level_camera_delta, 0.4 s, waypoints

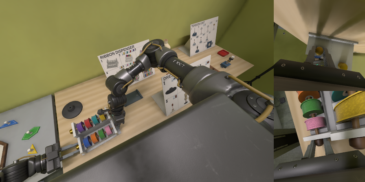R -123 610 161, -13 93 -35, -48 26 84, 26. L -331 613 40, 75 50 45, -50 -3 87, 25. Base. Camera 667, 0 83 56, 100 0 0

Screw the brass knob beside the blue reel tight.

R500500500499501501487 L501500500596499555487 B500500500
